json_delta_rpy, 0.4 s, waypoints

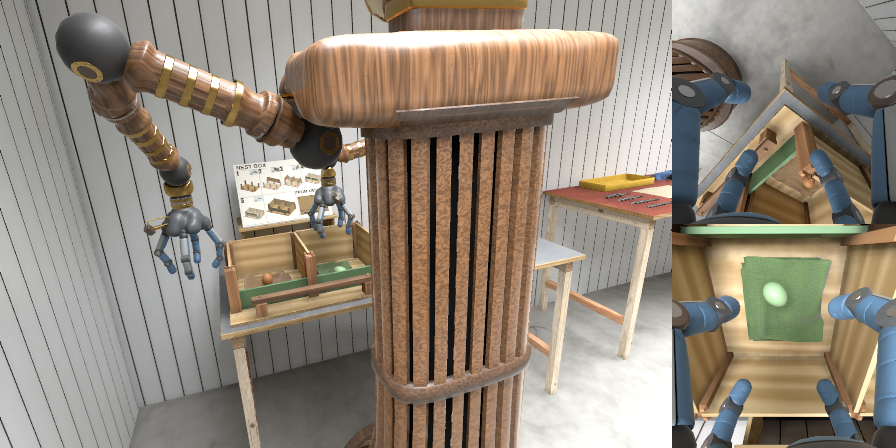R 593 71 222, 1 0 -100, 72 69 1, 125, tips 0 -73 179, 72 0 178, 0 72 178, -72 0 179. L 323 583 269, 0 0 -100, 11 99 0, 99, tips 0 59 179, 59 0 179, 0 -59 179, -60 0 179. Base. Camera -782 474 683, 91 -28 -30, -31 -95 -7

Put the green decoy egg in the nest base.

{"right": {"position": {"x": -61.4, "y": 6.2, "z": 78.8}, "rotation": {"roll": -0.2, "pitch": -5.4, "yaw": -0.1}, "thumb": {"thumb_x": 0.0, "thumb_y": -0.3, "thumb_z": 0.0}, "index": {"index_x": 0.4, "index_y": 0.0, "index_z": 0.0}, "middle": {"middle_x": 0.0, "middle_y": 0.4, "middle_z": 0.0}, "ring": {"ring_x": -0.4, "ring_y": 0.0, "ring_z": 0.0}}, "left": {"position": {"x": 0.1, "y": 0.2, "z": 0.0}, "thumb": {"thumb_x": 0.0, "thumb_y": -0.1, "thumb_z": 0.0}, "index": {"index_x": -0.1, "index_y": 0.0, "index_z": -0.1}, "middle": {"middle_x": 0.0, "middle_y": 0.2, "middle_z": -0.1}, "ring": {"ring_x": -0.1, "ring_y": 0.0, "ring_z": -0.1}}}
